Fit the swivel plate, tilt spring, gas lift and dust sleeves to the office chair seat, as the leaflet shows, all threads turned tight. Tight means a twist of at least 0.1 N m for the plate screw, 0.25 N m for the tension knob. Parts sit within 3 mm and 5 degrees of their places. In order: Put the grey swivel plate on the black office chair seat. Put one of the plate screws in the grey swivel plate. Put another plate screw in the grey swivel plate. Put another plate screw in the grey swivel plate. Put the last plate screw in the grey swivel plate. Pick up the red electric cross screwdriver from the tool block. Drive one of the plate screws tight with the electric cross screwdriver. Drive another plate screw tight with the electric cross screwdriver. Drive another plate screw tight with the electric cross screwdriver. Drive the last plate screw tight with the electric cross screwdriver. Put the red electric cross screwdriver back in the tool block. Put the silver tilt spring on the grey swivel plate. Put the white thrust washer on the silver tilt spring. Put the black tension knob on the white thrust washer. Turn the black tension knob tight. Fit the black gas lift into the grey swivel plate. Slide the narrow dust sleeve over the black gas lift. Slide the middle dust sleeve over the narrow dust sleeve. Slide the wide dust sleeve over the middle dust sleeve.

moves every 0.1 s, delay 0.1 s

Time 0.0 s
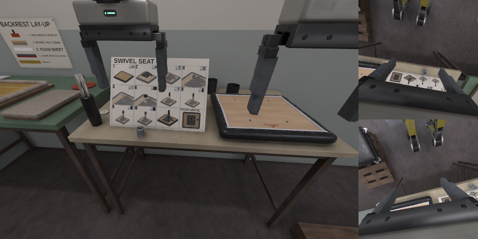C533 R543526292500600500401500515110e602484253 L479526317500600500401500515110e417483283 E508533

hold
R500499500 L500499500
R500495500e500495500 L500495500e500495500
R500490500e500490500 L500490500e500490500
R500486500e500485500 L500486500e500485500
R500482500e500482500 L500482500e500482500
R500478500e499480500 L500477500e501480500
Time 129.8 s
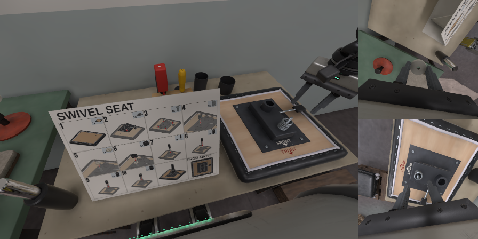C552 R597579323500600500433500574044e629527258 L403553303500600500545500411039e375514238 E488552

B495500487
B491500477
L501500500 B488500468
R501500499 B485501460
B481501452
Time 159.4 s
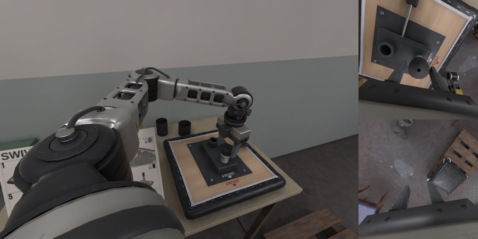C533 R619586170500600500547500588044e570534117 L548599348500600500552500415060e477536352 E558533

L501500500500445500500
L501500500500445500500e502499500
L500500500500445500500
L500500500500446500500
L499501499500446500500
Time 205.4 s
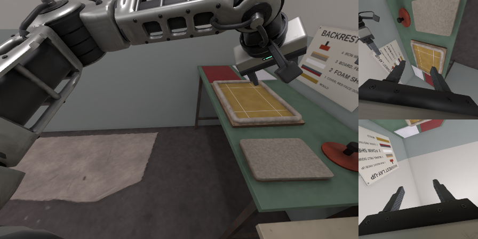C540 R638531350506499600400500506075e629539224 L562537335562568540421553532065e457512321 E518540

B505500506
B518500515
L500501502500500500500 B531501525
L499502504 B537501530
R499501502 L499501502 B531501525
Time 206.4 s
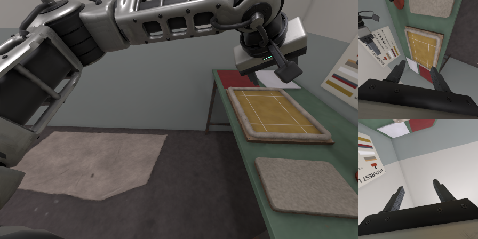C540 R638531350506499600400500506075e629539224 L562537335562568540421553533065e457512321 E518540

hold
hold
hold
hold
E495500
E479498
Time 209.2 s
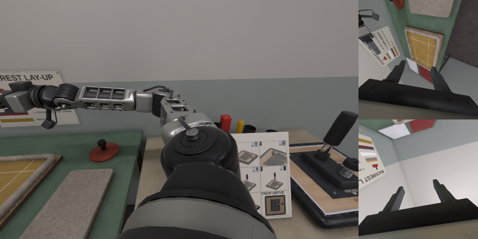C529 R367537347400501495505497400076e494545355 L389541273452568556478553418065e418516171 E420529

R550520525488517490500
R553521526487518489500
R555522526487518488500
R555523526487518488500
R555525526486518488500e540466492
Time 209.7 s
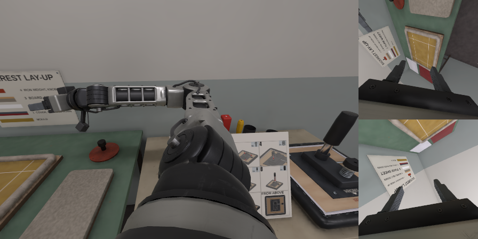C529 R394548361406523524471478407079e518537357 L389541273452568556478553418065e417516171 E420529

R556525526486518488500e536468488
R557524525486518487500e533470486
R557525524486518487500e528470484
R557524525487518488500
R558525524487518487500
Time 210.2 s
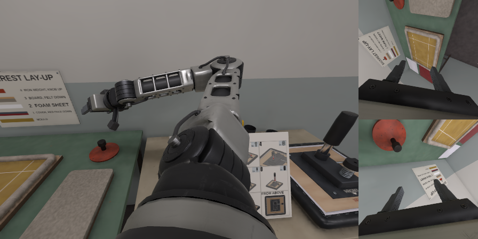C529 R425561374426551543437467430079e537520350 L389541273452568556478553418065e417516171 E420529

R558524523487518488500
R557523523488519489500
R557522524490520489500
R557521524495522491500
R558520524501523492500e508495492
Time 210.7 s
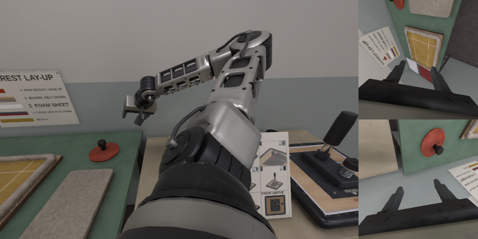C529 R457574387456575550411471465079e545506341 L389541273452568556478553418065e417516171 E420529

R558520524503524493500e507499495
R558519525503524493500e504500497
R557519524503524493500
R557519523503524493500
R558519523503524493500
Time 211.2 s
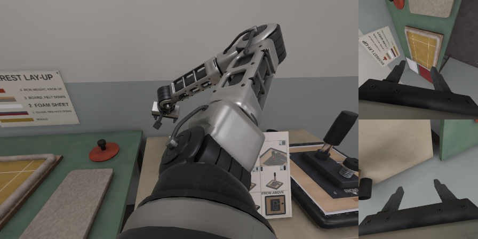C529 R489585400493576564402484507079e548505338 L389541273452568556478553418065e417516171 E420529

R558519522503524493500
R558518521504524493500
R557518521504524493500e493513511
R557518520503524493500
R557519519502523493500
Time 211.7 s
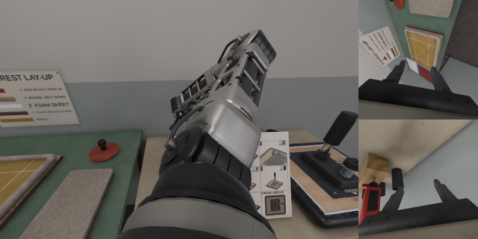C529 R521595413532570563414495550079e545509343 L389541273452568556478553418065e418516171 E420529

R555517518503522493500
R549515517503521494500
R536512513502516496500
R523508508501510498500
R510503503501505499500
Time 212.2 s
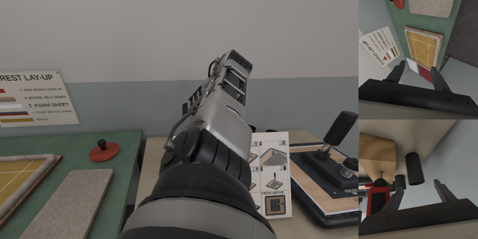C529 R549604422562562547440500580079e537519350 L389541273452568556478553418065e417516171 E420529

R502501501
hold
hold
R508509506
R517517512
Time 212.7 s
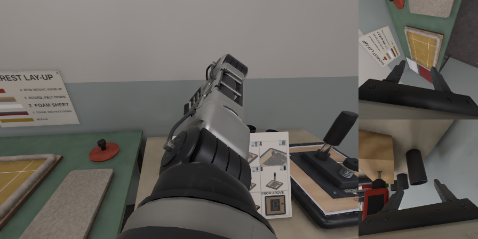C529 R552605423565561545443500582079e536520351 L389541273452568556478553418065e417516171 E420529

R519518513
R516515511
R512511508
R508508506
R505504503
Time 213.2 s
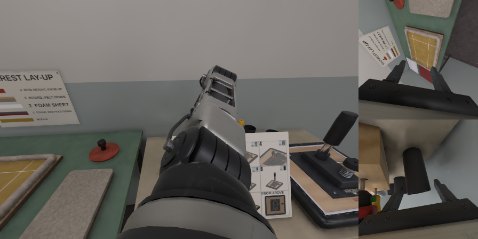C529 R560613429565561545443500582079e531528354 L389541273452568556478553418065e417516171 E420529

hold
hold
R500499500500500500460
R500500500500500500460
R500500500500500500460
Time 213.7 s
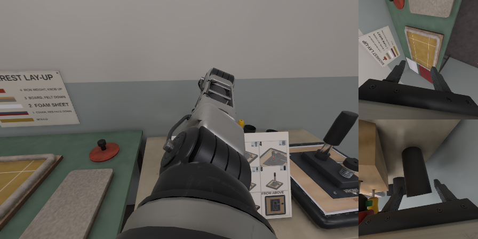C529 R561614429565561545443500582064e531529354 L389541273452568556478553418065e417516171 E420529

R499500500500500500460
R500500500500500500490
R500500500500500500490
R500500500500500500490
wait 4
R500483500
R500464500e518477491
R501451499e523472487
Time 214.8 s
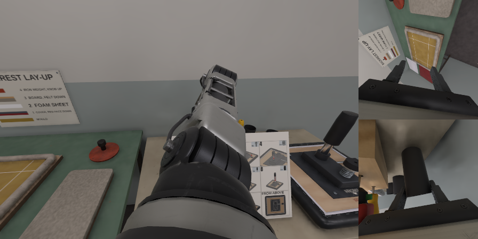C529 R561609429565561545443500582056e532527353 L389541273452568556478552418065e418516171 E420529

R500447500e520471485
R500444501e517471484
R501443500e514473484
R501443500e511475484
R500444500e508478485
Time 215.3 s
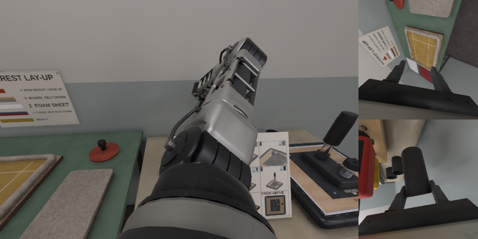C529 R561579429565562545443500582056e542511345 L389541273452568556478553418065e417516171 E420529

R500445500e506480486
R500447500
R500457501
R500469501
R501484501
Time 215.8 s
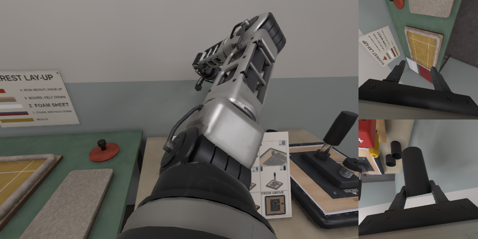C529 R561552429565562545443500582056e545501338 L389541273452568556478553418065e417516171 E420529

R501495500
hold
R500500500
B499500500
B495500499
B489500498
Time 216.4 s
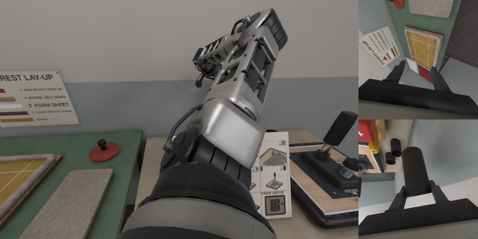C529 R561549429565561545443500582056e545499337 L389541273452568556478553418065e417516171 E420529

B480500496
B472500495
B464500493
B457500492
B451501491
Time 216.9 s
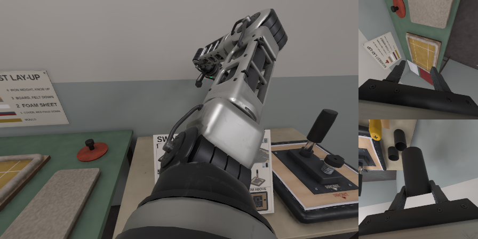C529 R561549429565561545443500582056e542499337 L389541273452568556478553418065e416516171 E420529

B446501490
B441501489
B437500489
B434500488
B432501487
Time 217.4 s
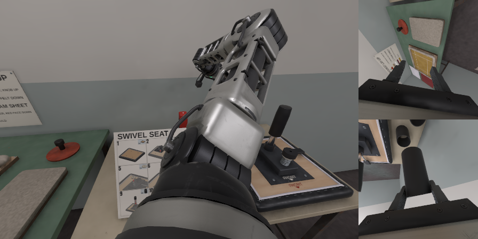C529 R561549429565561545443500582056e541499338 L389541273452568556478553418065e414516171 E420529

B431501487
B431501487
B432501487
B434501488
B436501489
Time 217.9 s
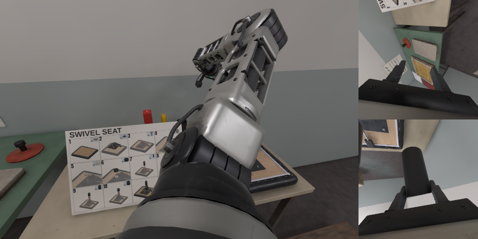C529 R561549429565562545443500582056e541499338 L389541273452568556478553418065e414516171 E420529

B440500489
B445500489
B451500490
B457501492
B464501494
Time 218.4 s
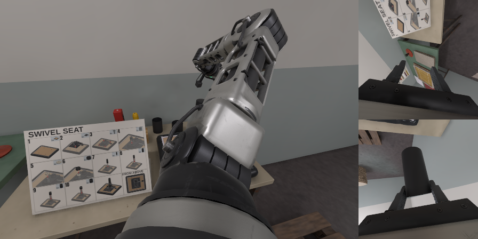C529 R561549429565562545443500582056e542499337 L389541273452568556478553418065e415516171 E420529

B471500495
B479500496
B487500497
hold
B506500495
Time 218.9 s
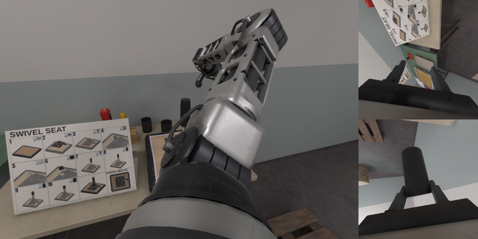C529 R561549430565562545443500582056e544499337 L389541273452568556478553418065e417516171 E420529

B518500488
B530499479
R499500500 B541499471
R500500500 L499501501 B550498463
B557498458
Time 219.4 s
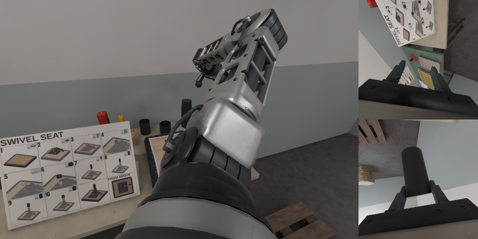C529 R561549429565562545443500582056e546499337 L389541273452568556478553418065e421516169 E420529

B561498456
R500500500 L500500501 B563497455
B562497455
B559497457
B553498461
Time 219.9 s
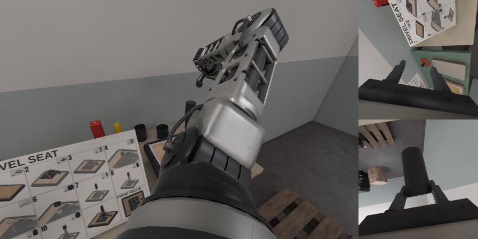C529 R562549429565561545443500582056e547499337 L389541273452568556478553418065e422516169 E420529

B545499467
B536499474
R500500500 B524499482
L501500499 B512500491
hold
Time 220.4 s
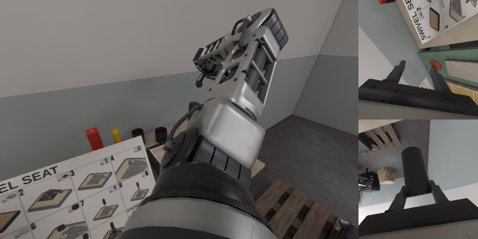C529 R562549429565561545443500582056e546499337 L389541273452568556478552418065e419516171 E420529

R501499499500500500500
hold
hold
L499500500
hold
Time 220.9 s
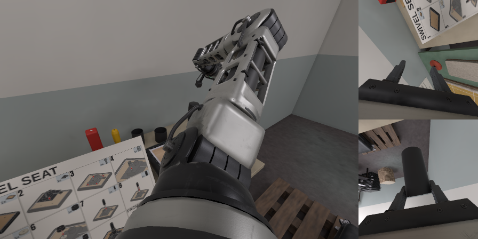C529 R561549429565561545443500582056e545499337 L389541273452568556478553418065e418516171 E420529

hold
R499497499
R495484495500503500500
R489471489500505500500
R476473477500506500500
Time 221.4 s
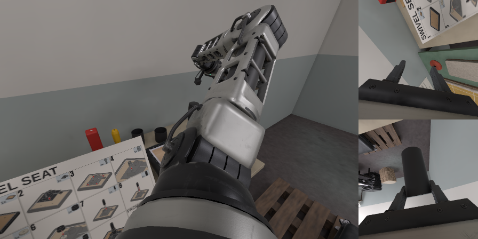C529 R560544428566561543446500584056e544498336 L389541273452568556478553418065e417516171 E420529

R464482467500507500500
R459487462499508500500
R458488461499508500500
R458488461500507500500e489486493
R458488461500507500500
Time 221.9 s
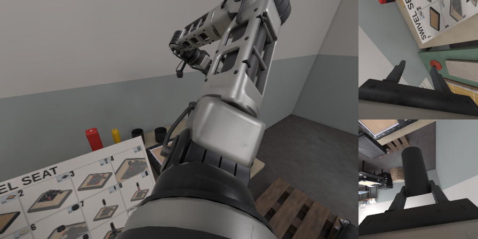C529 R540535409571561534457500590056e539488331 L389541273452568556478553418065e417516171 E420529

R460489463499507500500
R464491466499507500500
R475500476500505500500
R487509488500503501500
R495509496
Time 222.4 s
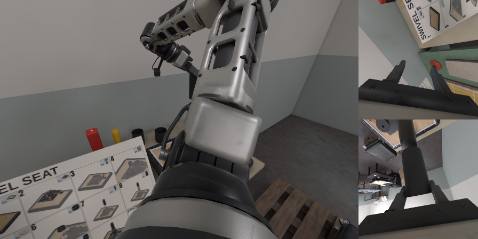C529 R522531393575561527466500594056e531482329 L389541273452568556478553418065e418516171 E420529

R498504499
hold
hold
R502504500
R503509501
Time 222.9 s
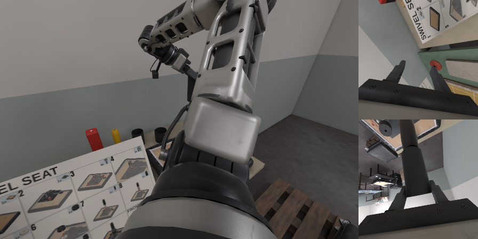C529 R521533392574562526467500594056e531483330 L389541273452568556478553418065e417516171 E420529

R502513501
R500517500
R500525500
R500534500
R500543500
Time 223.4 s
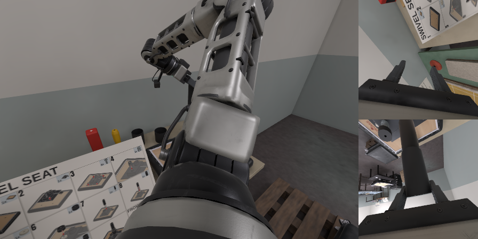C529 R521544392574562526467500594056e531485332 L389541273452568556478553418065e417516171 E420529

R500547500
R500550500
R500550500
R500550500
R500549500
